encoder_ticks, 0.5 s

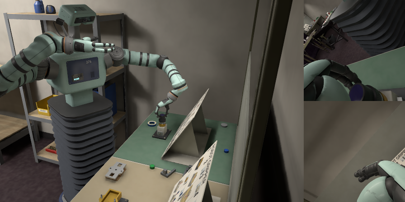R joints 70 64 -27 104 -89 47 -96, 492 -92 1446, -10 99 5, 97 10 -22, 81, tips 13 -10 103, 18 89 104, 3 90 105. L joints 50 72 -60 90 147 -91 -69, 401 309 974, 0 0 -100, 40 92 0, 31, tips 13 -17 105, 21 -61 105, 5 -61 106. Torso joints 347. Base. Camera 1325 -565 1589, -70 60 -38, 65 76 0
2841,2775,1739,3228,1039,2579,960,81,13,-10,103,18,89,104,3,90,105,2616,2870,1362,3069,3725,1017,1262,31,13,-17,105,21,-61,105,5,-61,106,347,0,0,2048

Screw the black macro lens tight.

2838,2773,1739,3227,1040,2578,956,81,13,-10,103,18,89,104,3,90,105,2537,3036,1327,3305,3387,1591,1704,44,13,-11,105,20,-68,105,5,-67,106,349,0,0,2048
